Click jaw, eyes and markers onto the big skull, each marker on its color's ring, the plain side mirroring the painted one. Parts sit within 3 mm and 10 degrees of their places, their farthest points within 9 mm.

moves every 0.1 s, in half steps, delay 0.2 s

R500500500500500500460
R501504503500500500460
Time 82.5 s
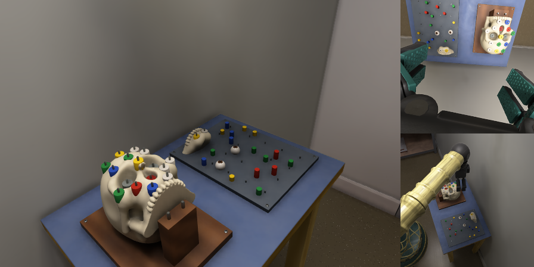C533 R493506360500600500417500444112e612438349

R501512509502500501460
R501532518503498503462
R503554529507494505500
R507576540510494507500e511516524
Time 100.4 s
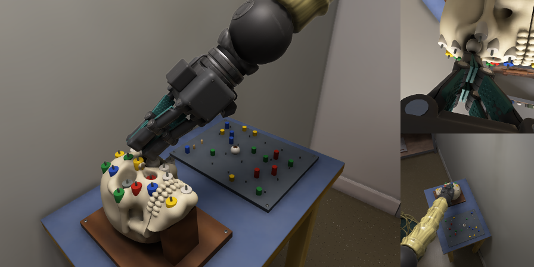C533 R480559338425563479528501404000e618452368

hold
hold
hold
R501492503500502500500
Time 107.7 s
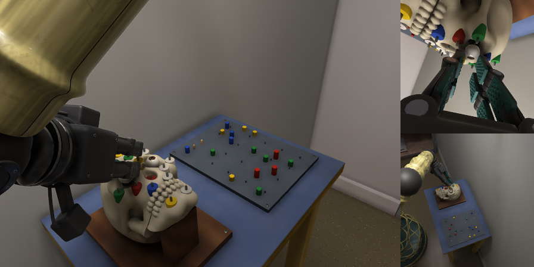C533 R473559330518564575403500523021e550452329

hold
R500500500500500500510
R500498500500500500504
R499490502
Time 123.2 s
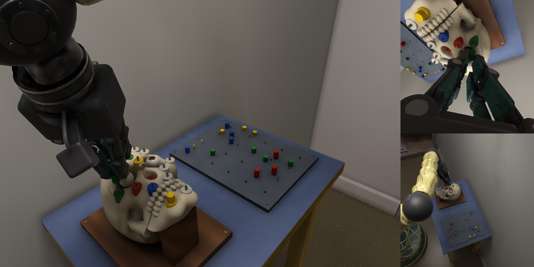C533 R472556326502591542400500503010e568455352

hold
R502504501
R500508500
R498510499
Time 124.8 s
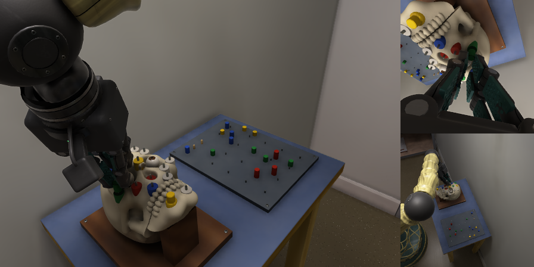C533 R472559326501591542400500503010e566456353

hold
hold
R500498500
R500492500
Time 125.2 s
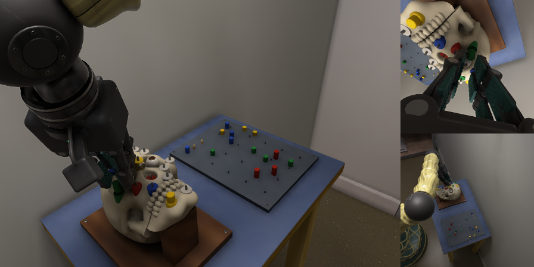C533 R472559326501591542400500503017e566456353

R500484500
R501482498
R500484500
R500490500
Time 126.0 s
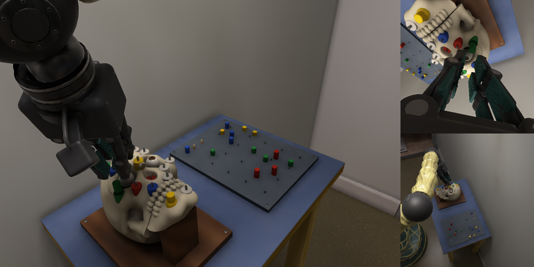C533 R472555326502591540400500505017e568454352

R504504502474518504500
R503506499472520503500
R502506501472520503500
R503506503473518506500e526534546
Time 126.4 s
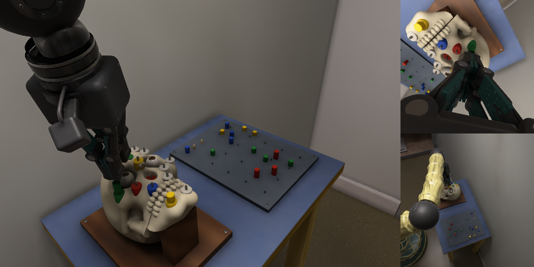C533 R472556326504597523401500517000e571459360

R504506502477518508500
R504504502482514505500
R500504500488508503500
R500508500
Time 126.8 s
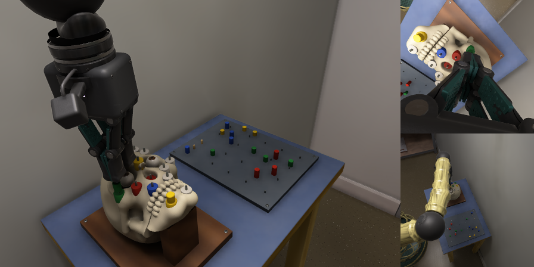C533 R473558326501600504405500531000e577466369

R500512500497502501500
R501516498e497512507
R501522498e494512508
R500530500e491512505
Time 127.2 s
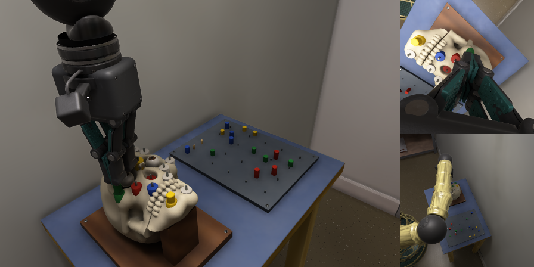C533 R473560326500600500406500534000e578468372

R500538500e489512504
R500536500e490510502
R497502501500500500500
hold
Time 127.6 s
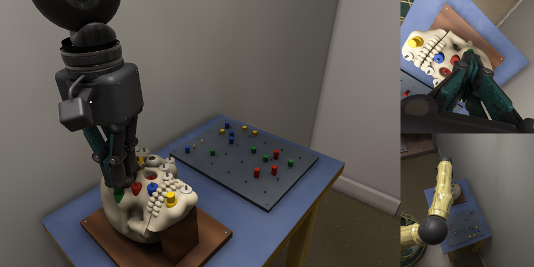C533 R473561326500600499406500534000e578470374

hold
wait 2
R498498499
R498494499
R500484500
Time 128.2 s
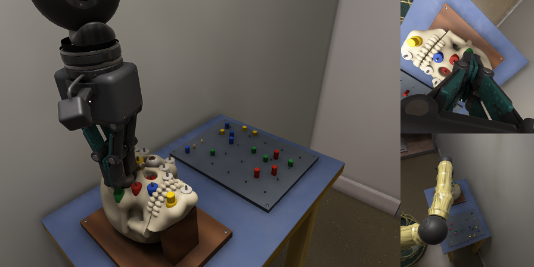C533 R473561327500600499406500534000e578470373

R501474503503500499500e504490495
R504458511507500499500e509482489
R508448523510500498500e515474485
R513458545511500496500e522478490
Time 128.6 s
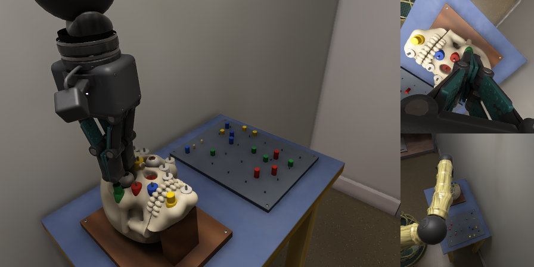C533 R473558327500600500406500534000e579468373

R520480565513500495523e524486500
R524508582513500495500e527498509
R527526590513500495500e524506515
R528540591516500494500e521512518
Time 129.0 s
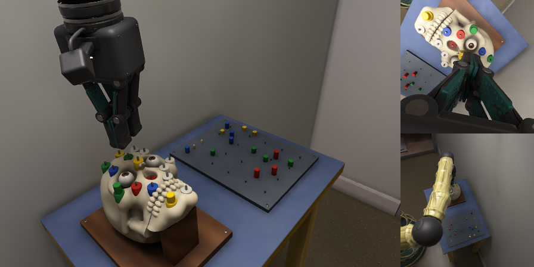C533 R475549336502600508406500534000e584464371

R527548588516500494500e516514518
R526556585515500496500e512516518
R525558583515500496500e510516517
R524560580513500495500e506518516
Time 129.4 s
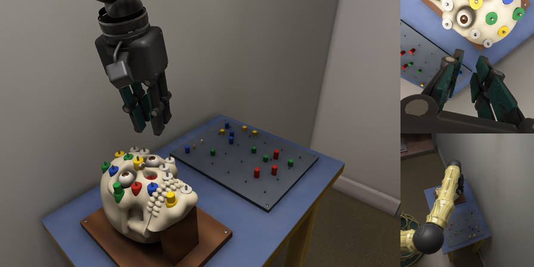C533 R481557356507598518406500534023e589466375

R525564578513500495500e502520516
R524566576515500496500e499522517
R523566573515498496500e496522515
R518562564515498496500e491520511
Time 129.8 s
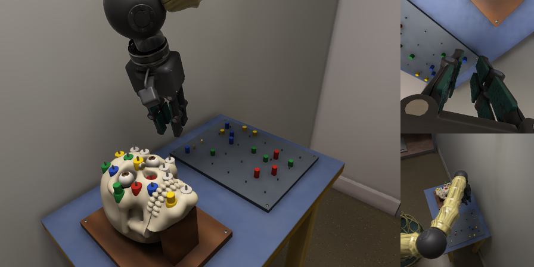C533 R487571374510596527406500534023e590471379

R515556552515500496500e486518507
R510540533510500498500
R505524518507500499500
R501512507
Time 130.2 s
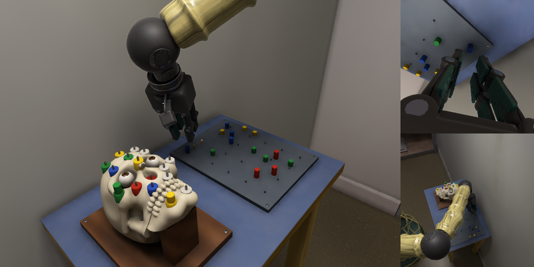C533 R491584389513592537406500533023e589476382

hold
hold
hold
R503510499
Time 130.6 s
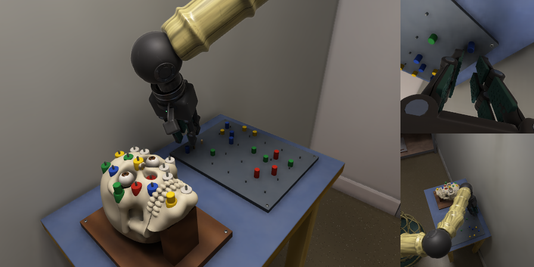C533 R492588391514591540406500533023e587476382

R504518500
R504520500
R502514501
R500508500
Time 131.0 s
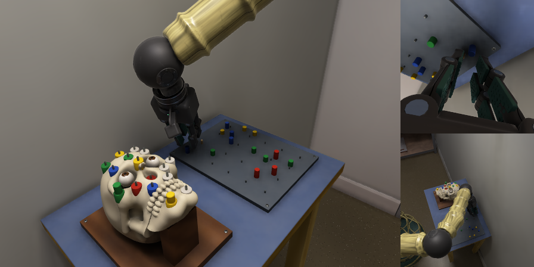C533 R493590391514590540406500534023e587477382

hold
hold
R498498499500500500477
hold
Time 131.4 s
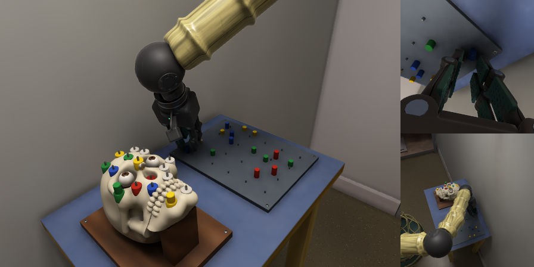C533 R493592391514591540406500533023e586478383

R500500500
hold
R500498500
R501490498e506500502
R500476496e507494499
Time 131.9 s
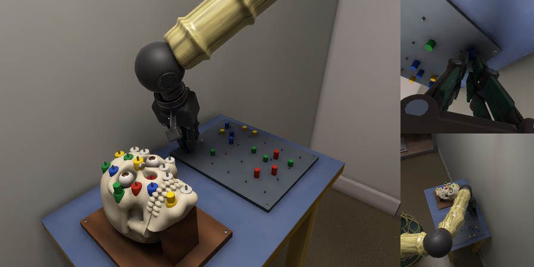C533 R493592391514591540406500534010e586478383

R494456484e505480489
R487438470e501470478
R477430451e491464470
R471426435e483462464
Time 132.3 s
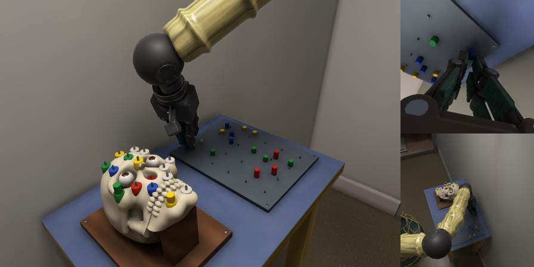C533 R492587390514591540406500533010e588476382

R468430427e477462462
R466434422e472466460
R465438420e470468459
R464442417e466470457
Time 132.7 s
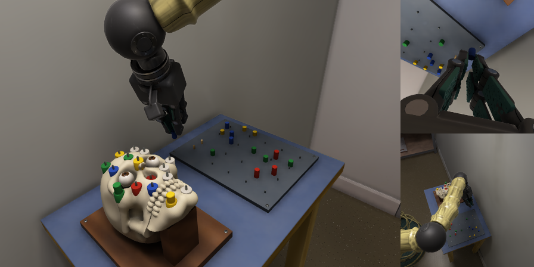C533 R487571377514590540406500533010e585467374

R463446414e463472456
R463450414e461476455
R462458412e457480453
R463468414e457484453
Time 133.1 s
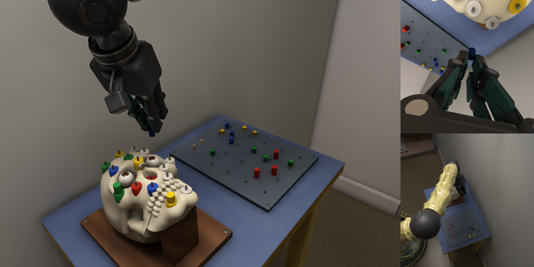C533 R479558359514590540406500533010e578460365

R467486425e458490460
R474502443e464498473
R486514468
R496518485
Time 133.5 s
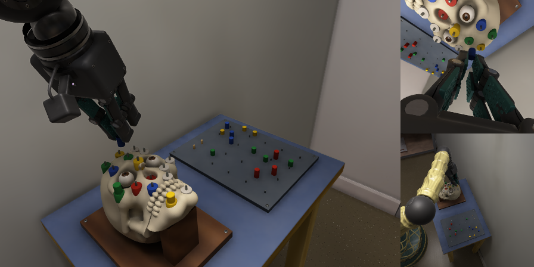C533 R471551340514590540406500533010e568456355

R500512496
hold
hold
hold
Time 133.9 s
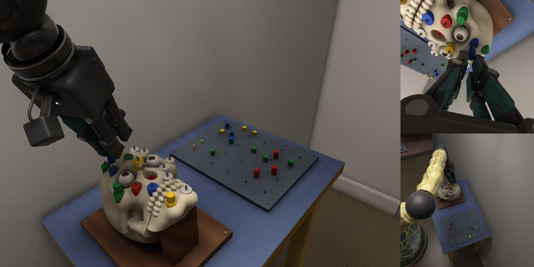C533 R469554336514590540406500534010e564457352

R499504502
R497508501
R498512499
R500512500
R502512501
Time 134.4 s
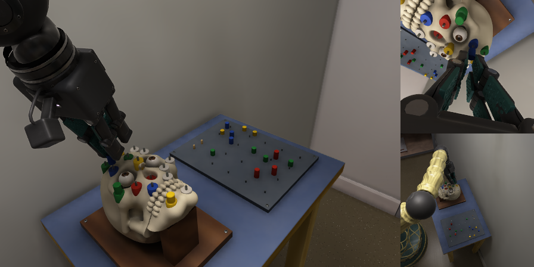C533 R469555336514591540406500533010e564457353

R502516501e495510507
R499520502
R499518502
R500516500
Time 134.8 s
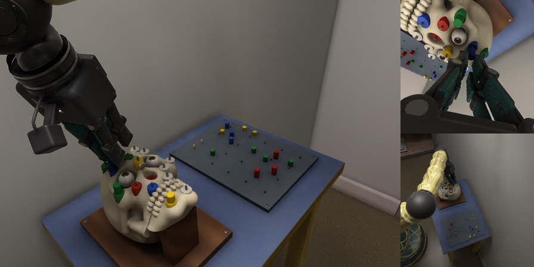C533 R469556336514591540406499534010e564458353

hold
hold
hold
R500508500
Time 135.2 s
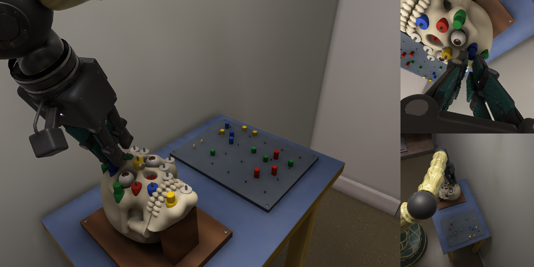C533 R469557336514591540406499533010e563459353

R500502500
hold
R500502500500500500510
R500502500500500500507
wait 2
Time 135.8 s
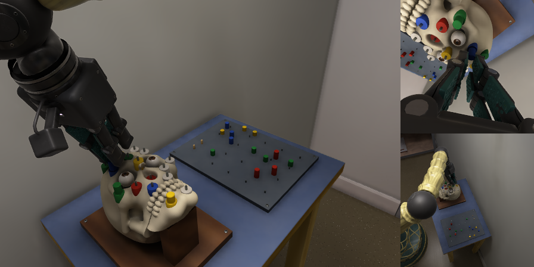C533 R469558336514591540406500533013e563458353

R500496500
R502486501
R505476504
R513468516500498500500e524492510
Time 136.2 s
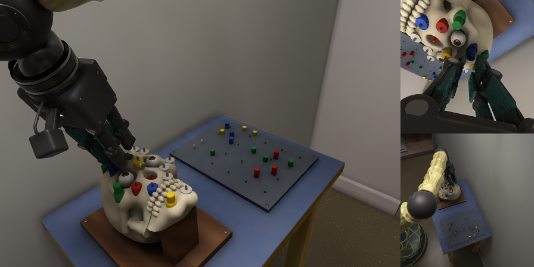C533 R469557336514591540406500533017e563458353

R521468531500496500506e537494520
R537486551e550496530
R551508568500498500500e559504541
R559530575500496500500e560512548
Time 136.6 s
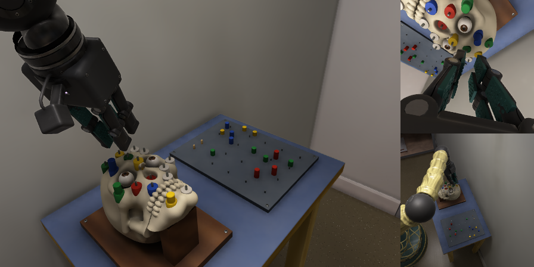C533 R471551340513591540405500532017e569456355

R559544580500496500500e559518549
R558552577501496498500e555522550
R557556575501496498500e551526548
R556560572500496500500e551526544
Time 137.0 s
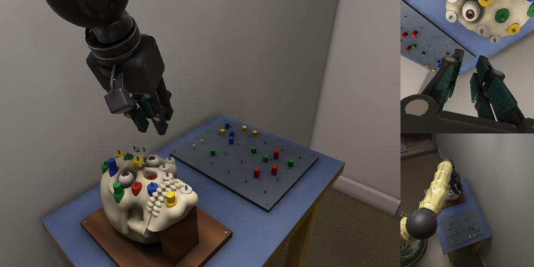C533 R483557356512591541405499530023e582458365

R554564571500496500500e547528542
R552566570e545532541
R551566568500496500500e542534538
R545562558500496500500e538532534
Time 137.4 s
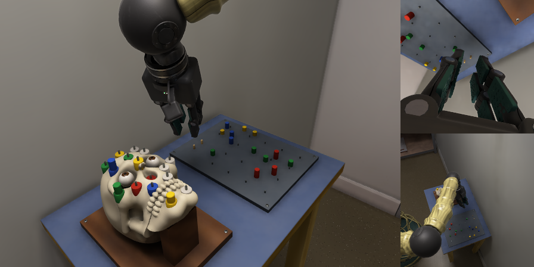C533 R496570372511591541404500527023e593465375

R539554547500496500500e529528528
R525540533e518520519
R512524518e508514512
R504512506
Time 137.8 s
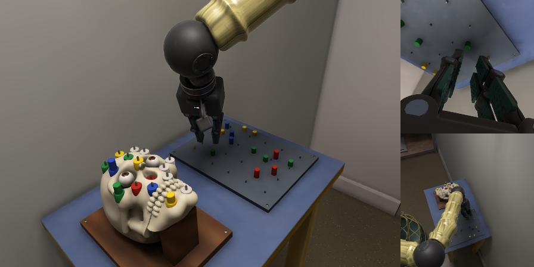C533 R506584385510591541403500524023e601472383

hold
hold
hold
hold
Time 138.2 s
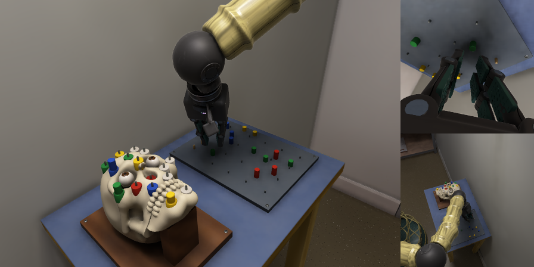C533 R507588388510591541403500524023e602474385

R500512500
R500522500
R500524500
R499518497
R499510497
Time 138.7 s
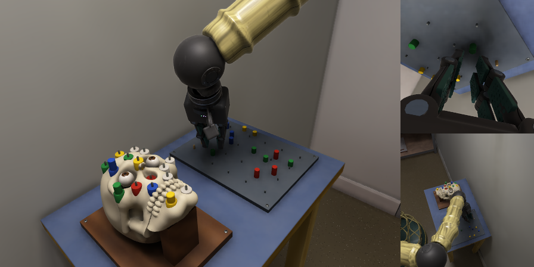C533 R508590388510591541403500524023e601475385

R500506500
hold
hold
R501498498500500500477
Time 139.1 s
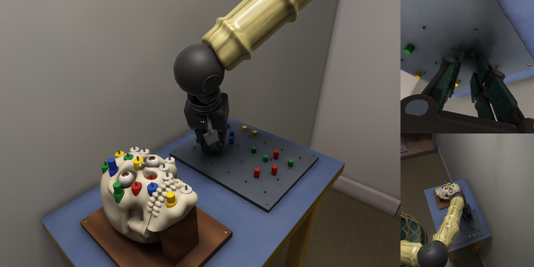C533 R507593388510591541403500524023e600475385

hold
hold
hold
R498498499
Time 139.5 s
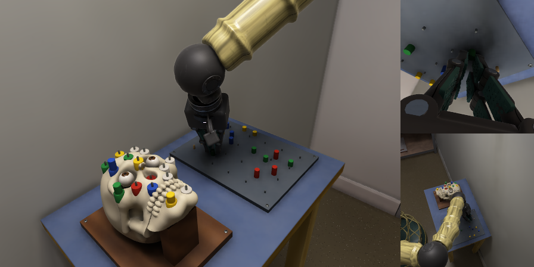C533 R508593388510591541403500524010e600475385

R498490499e504500500
R499478497e510494498
R490462487500498500500e505484489
R479446473500496500500e497474481
R466434457501496498500e485468474
